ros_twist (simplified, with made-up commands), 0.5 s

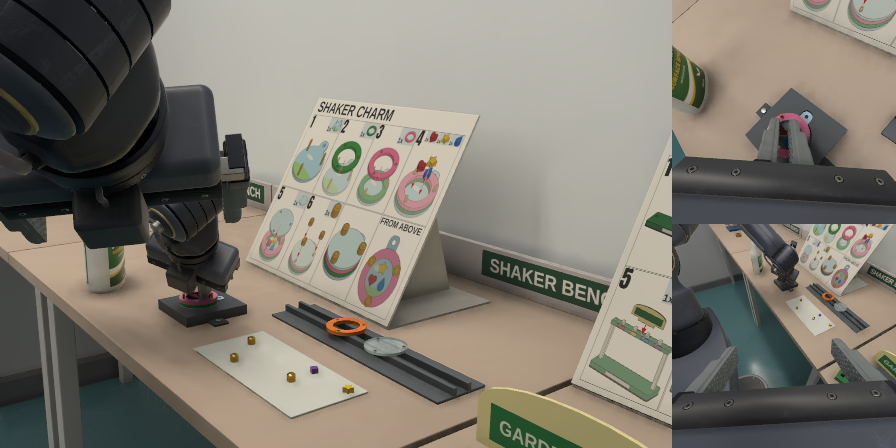R 279 -92 266, 25 82 -51, 96 -25 8, 110. L 447 434 35, 21 68 -70, 77 -56 -31, 10. Camera 200 -570 370, 40 89 -23, 91 -41 1

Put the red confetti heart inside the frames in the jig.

right_twist: {linear: {x: 0.000, y: 0.000, z: 0.000}, angular: {x: 0.00, y: 0.00, z: 0.00}}
right_gripper: {position: 0.110}
left_twist: {linear: {x: 0.000, y: -0.001, z: 0.012}, angular: {x: 0.00, y: 0.00, z: 0.00}}
left_gripper: {position: 0.013}
